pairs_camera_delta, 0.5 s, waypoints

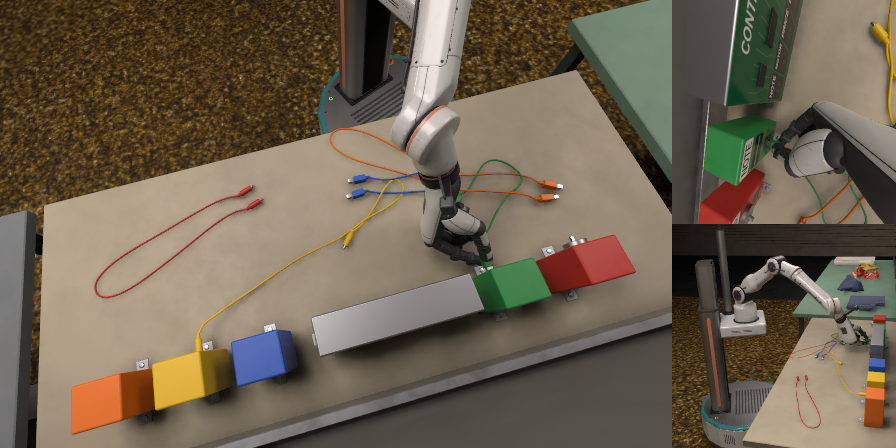R 299 45 638, 88 41 23, -42 49 76, 0, tips 38 77 168, 30 103 183, 9 62 105, -14 57 94, -31 55 85. Base. Camera 1510, -4 -33 -94

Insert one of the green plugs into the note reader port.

position x=+1 y=+2 z=-1 rotation rx=+0.2 ry=+1.2 rz=-0.4 thumb thumb_x=+0 thumb_y=+10 thumb_z=-5 index index_x=+0 index_y=-12 index_z=-1 middle middle_x=+0 middle_y=+0 middle_z=+0 ring ring_x=+0 ring_y=+0 ring_z=+0 little little_x=+0 little_y=+0 little_z=+0 | base forward=+0 left=+0 turn_left=+0.0
